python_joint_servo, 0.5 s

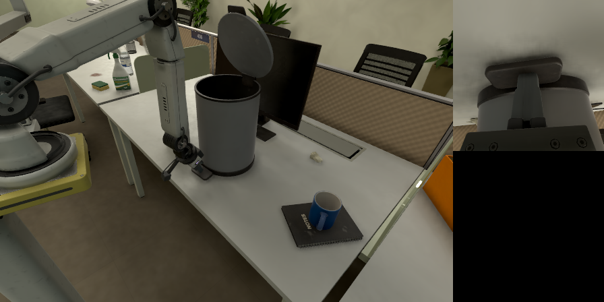R joints -25 70 113 2 -30 5, 477 167 27, 41 18 -89, -32 95 4, 0. Camera 256 -460 606, 37 71 -60, 89 -46 1
arm.servo_j([-0.433, 1.224, 1.970, 0.029, -0.518, 0.088])
arm.gripper.move(0.000)

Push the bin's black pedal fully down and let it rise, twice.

arm.servo_j([-0.435, 1.178, 2.000, 0.027, -0.493, 0.090])
